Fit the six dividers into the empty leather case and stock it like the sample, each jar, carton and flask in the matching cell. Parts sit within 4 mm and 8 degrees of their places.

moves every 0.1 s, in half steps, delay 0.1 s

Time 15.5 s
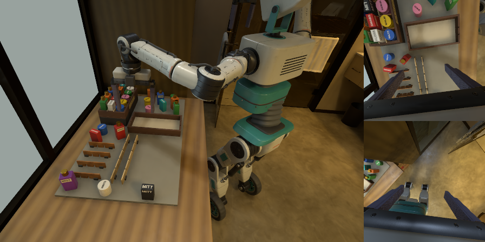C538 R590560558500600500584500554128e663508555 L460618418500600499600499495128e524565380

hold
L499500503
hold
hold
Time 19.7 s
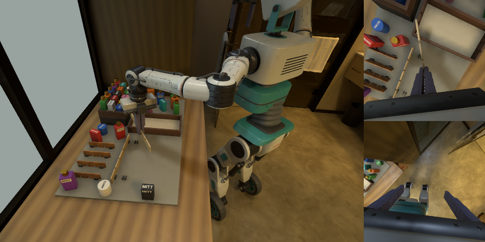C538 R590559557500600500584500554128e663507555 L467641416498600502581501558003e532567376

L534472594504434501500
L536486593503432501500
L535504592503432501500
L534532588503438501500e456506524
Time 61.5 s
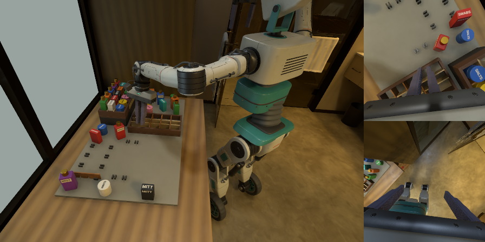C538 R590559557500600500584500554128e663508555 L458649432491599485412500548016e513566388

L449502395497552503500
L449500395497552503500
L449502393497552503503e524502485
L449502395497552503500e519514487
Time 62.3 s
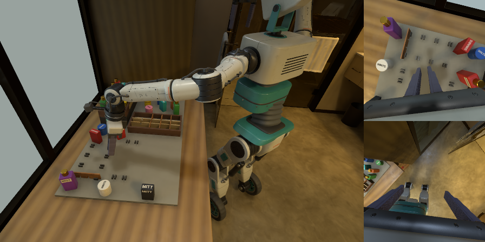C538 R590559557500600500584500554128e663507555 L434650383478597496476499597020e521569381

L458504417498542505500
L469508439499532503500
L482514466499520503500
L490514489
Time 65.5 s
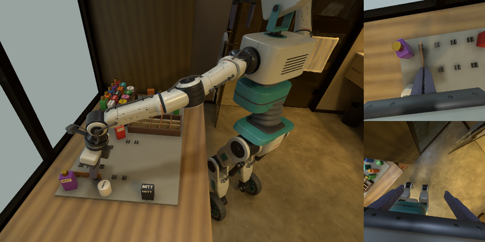C538 R590559557500600500584500554128e663507555 L426658366476597501505500600003e513577388

L524458572501466502500
L529464585501458502500
L533468597501454502500
L535468602501452502500e511472496
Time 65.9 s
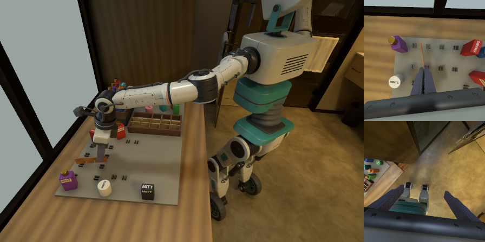C538 R590559557500600500584500554128e663507555 L431649380475597494481501598003e521567382

L535468604503450501500e499486503
L535470602503448501500
L535470602500448500500
L537472602500450500500
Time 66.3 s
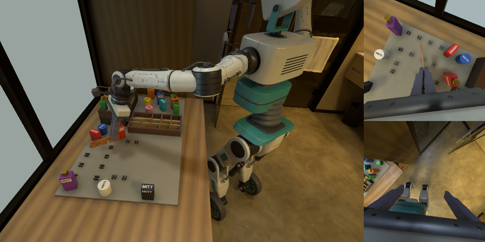C538 R590559557500600500584500554128e663507555 L439642402476596485446500584003e522562382

L537474604500450500500
L537484604500448500500
L538498605498446501500
L538512605498448501500
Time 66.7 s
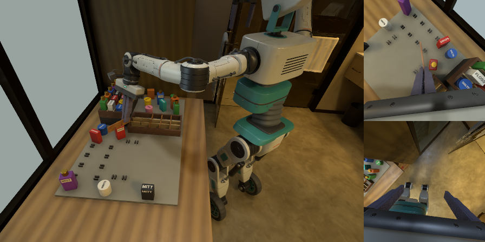C538 R590559557500600500584500554128e663507555 L448636428484596475416500554003e508565392

L539524603498450501500
L537534597498452501500
L533538592500454500500
L525538570501466502500
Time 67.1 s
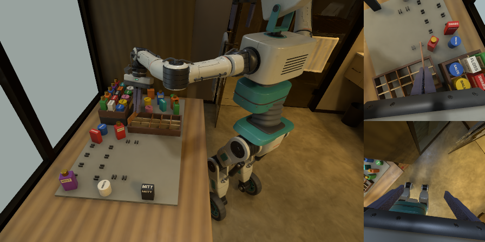C538 R590559557500600500584500554128e663507555 L455641448493595470403500523003e498570404

L514532538501480502500
L505522515
hold
L500502500500500500500
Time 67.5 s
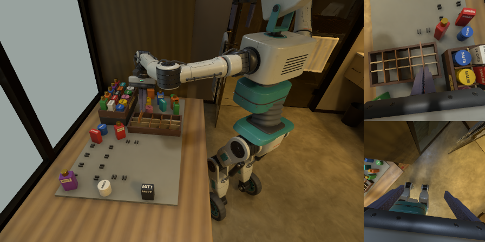C538 R590559557500600500584500554128e663507555 L459648458498595469400500506003e494574412

hold
hold
L500502500
L498508501
L498512501502498499500
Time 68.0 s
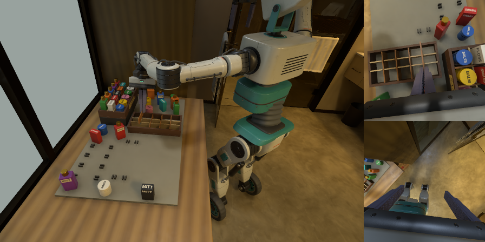C538 R590559557500600500584500554128e663508555 L459649458498595469400500506003e493575412

L500514500
L500512500
L500512500
L500512500504502501500
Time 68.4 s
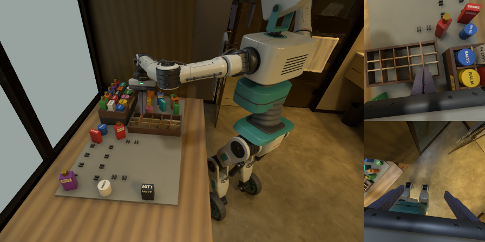C538 R590559557500600500584500554128e663508555 L459652458499595469400500505003e493575413

L500512500508502499500
L499514498510500499500
L499520498
L502522499504500501500
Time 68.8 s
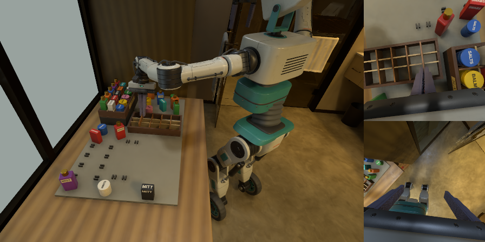C538 R590559557500600500584500554128e663508555 L459654458499597475400500505003e494574410

L500520500
L500512500
L500506500
hold
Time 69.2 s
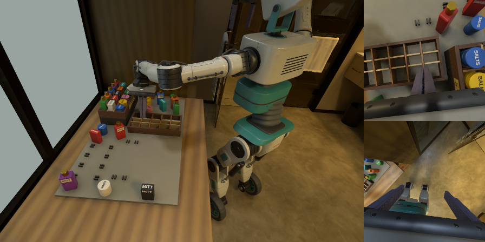C538 R590559557500600500584500554128e663508555 L459658458499597476400500505003e495574410

hold
L500500500500500500510
hold
hold
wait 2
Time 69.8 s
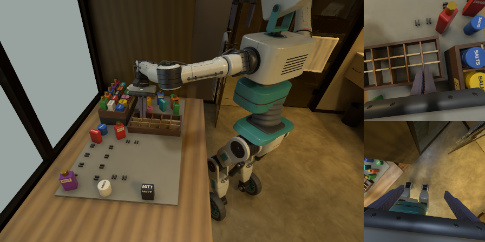C538 R590559557500600500584500554128e663508555 L459658458499597476400500505013e495574410

hold
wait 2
L500474500
L500446500500500500503
L502422499
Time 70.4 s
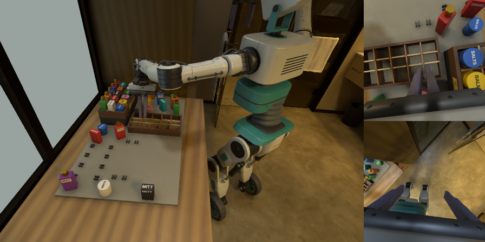C538 R590559557500600500584500554128e663508555 L459652458498597476400500505013e495573409

L506414500504500501540
L523448498523500498540
L541490496539500497540e555470423
L535516498533500497540
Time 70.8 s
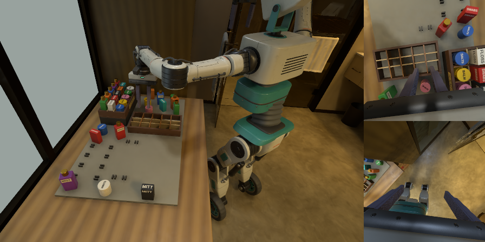C538 R590559557500600500584500554128e663507555 L464641457499600491400499506054e502568399

L520526501518500498540
L507520502508500499525
hold
hold
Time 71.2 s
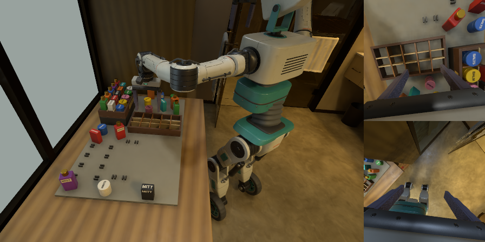C538 R590559557500600500584500554128e663507555 L466645458500600501400500506100e506567394

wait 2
L500500500
L498502513500500500487
L497506539
L492510567498500501464
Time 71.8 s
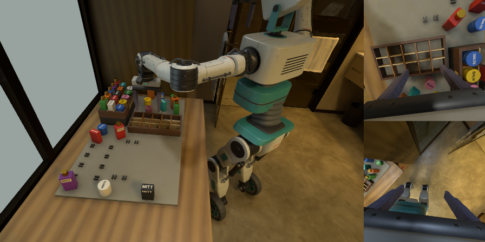C538 R590559557500600500584500554128e663507555 L466645459500600501400500506100e506567395

L489514587
L492518579500500500465
L497522550
L497518520
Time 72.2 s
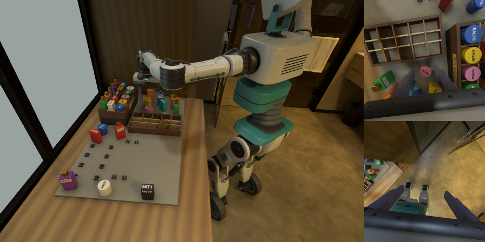C538 R590559557500600500584500554128e663507555 L465648476500600500400500506060e495573409

hold
hold
L500500500
hold
L500508500
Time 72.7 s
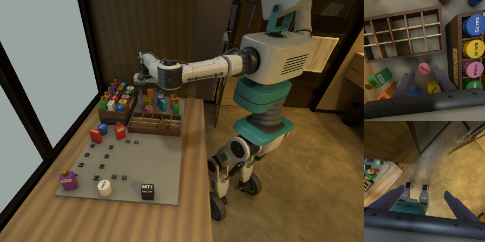C538 R590559557500600500584500554128e663507555 L464650478500600500400500506060e495573410

L499520498
L499526496
L499524498502502499500
L502516499
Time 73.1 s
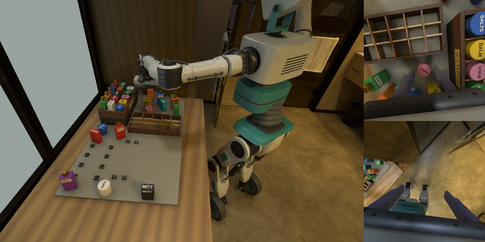C538 R590559557500600500584500554128e663507555 L464654477500600500400500505060e495573410

L502508499500500500500
L500502500
hold
L500500500500500500478
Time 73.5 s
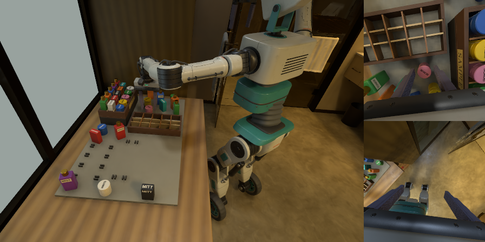C538 R590559557500600500584500554128e663507555 L464656477500600501400500506060e495574410

hold
hold
hold
hold
hold
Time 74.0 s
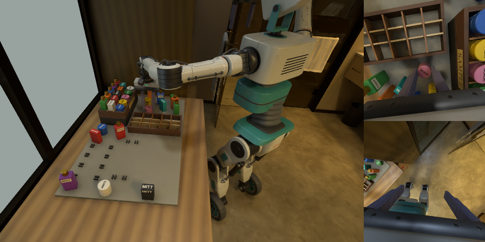C538 R590559557500600500584500554128e663507555 L464656477500600501400500506041e495574410

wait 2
L501472497500506500500
L502446495500516500500
L507444489500538500500
L512456485500556500500
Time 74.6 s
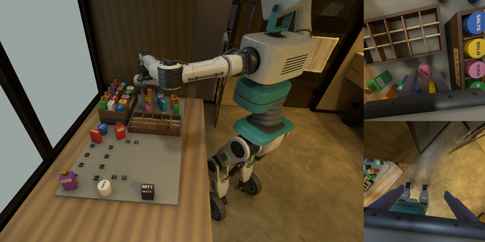C538 R590559557500600500584500554128e663507555 L465650477500600501401500512041e496573408

L512472481500564500500
L514484480500566500500
L515490482499566498500
L513492483497564499500
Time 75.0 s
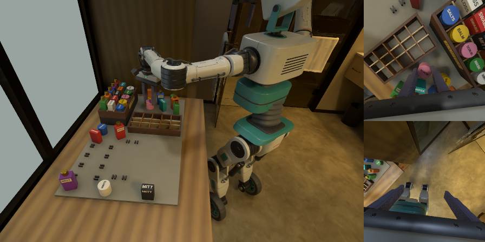C538 R590559557500600500584500554128e663507555 L468643472500600501420499560041e499570403

L512496481498564501500
L513498478500566500500
L514496480500566500500e513496483
L513496483500566500500e513500483
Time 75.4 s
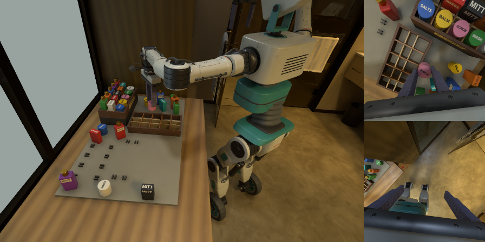C538 R590559557500600500584500554128e663507555 L471642468500600500459500591041e502568399

L513498483500566500500
L512500481500566500500
L512502481500566500500
L512500481498564501500
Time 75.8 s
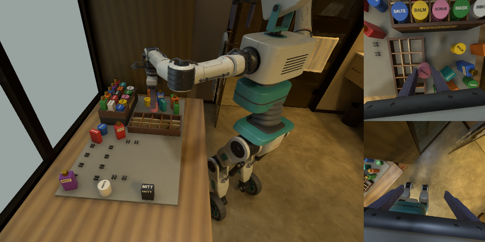C538 R590559557500600500584500554128e663507555 L473642464500600500508500600041e505567395

L512500481498564501500
L512500481500566500500
L513502483499564498500
L513504483499558498500
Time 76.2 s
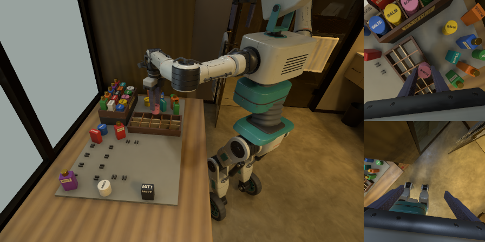C538 R590559557500600500584500554128e663507555 L476642460500600500555500583041e509565392

L509510488500540500500e512502487
L504514494500520500500
L501510497500508500500
hold
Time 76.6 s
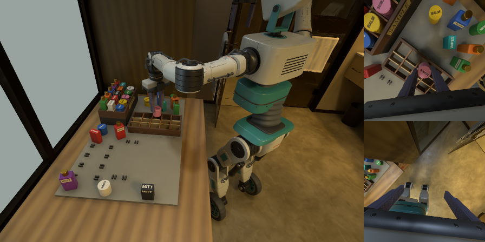C538 R590559557500600500584500554128e663508555 L478644458500600500574500567041e510565391

hold
hold
L499502503
L499506503
L498510501
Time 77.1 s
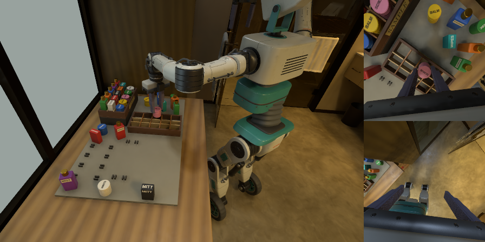C538 R590559557500600500584500554128e663508555 L478645458500600500575500566041e510565391

L500514500
L500520500
L500524500
L500526500
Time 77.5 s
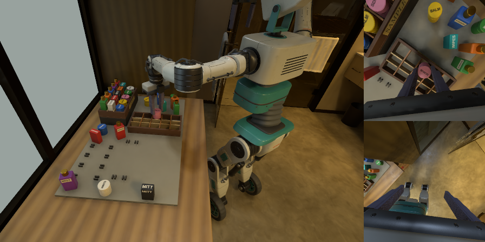C538 R590559557500600500584500554128e663508555 L478648458500600500575500567041e509565391

L500526500
L500520500
L500514500
hold
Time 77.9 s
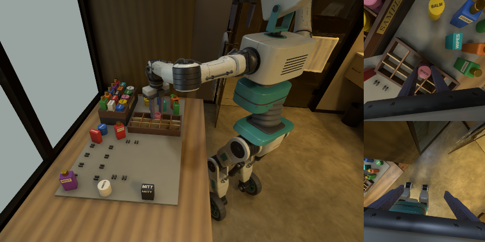C538 R590559557500600500584500554128e663508555 L478653458500600500575500567041e508565392

hold
hold
L500500500500500500510
hold
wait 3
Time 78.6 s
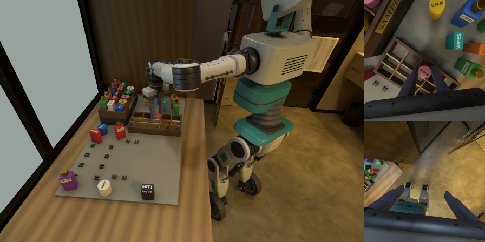C538 R590559557500600500584500554128e663508555 L478654458500600500575500567044e508565392

hold
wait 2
L496476499500502500500
L486452497500508500500
L459444481497522499500
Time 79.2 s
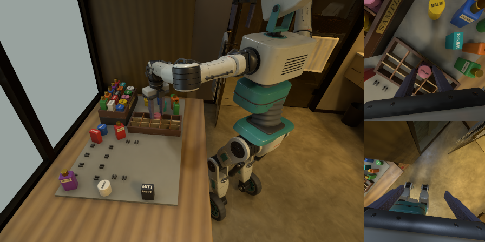C538 R590559557500600500584500554128e663508555 L477652458500600500575500566051e508565392

L429446468497538497503
L410454462497548497500
L403462460495552498505
L402466459494554500500
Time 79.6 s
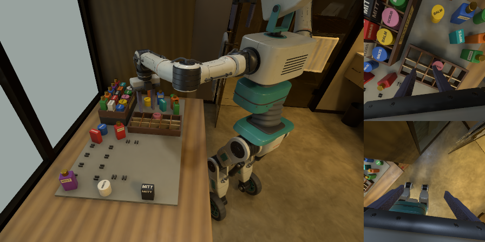C538 R590559557500600500584500554128e663508555 L461639451502600498591499540056e506566395

L400472457494554500500
L395486457494554502500
L393504456492556503503
L395518455492556503500
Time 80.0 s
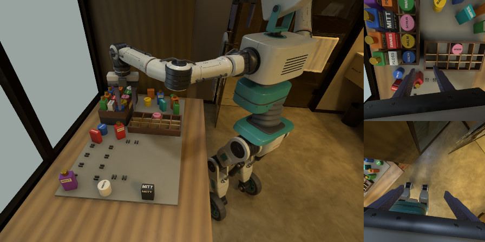C538 R590559557500600500584500554128e663508555 L441634443501600495600499506056e500569401

L398528458493554505500
L412546463493546505500
L430562472495536504500e473520556
L455556482495522504500
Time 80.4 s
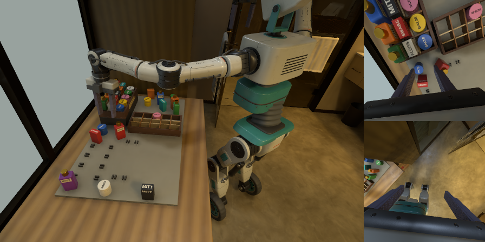C538 R590559557500600500584500554128e663508555 L419642433498600491593499464059e491576418

L476538492498510505500
L492522496
L497508499
hold
